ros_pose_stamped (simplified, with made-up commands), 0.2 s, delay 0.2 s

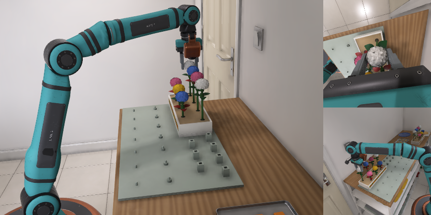R 720 334 204, 0 0 -100, 100 6 0, 52. Camera 572 -1054 595, 1 92 -39, 100 -3 -7
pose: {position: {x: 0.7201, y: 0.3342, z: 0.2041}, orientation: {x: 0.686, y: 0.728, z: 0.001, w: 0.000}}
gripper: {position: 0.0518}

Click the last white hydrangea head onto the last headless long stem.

pose: {position: {x: 0.7204, y: 0.3343, z: 0.2085}, orientation: {x: 0.686, y: 0.728, z: 0.000, w: 0.000}}
gripper: {position: 0.0457}
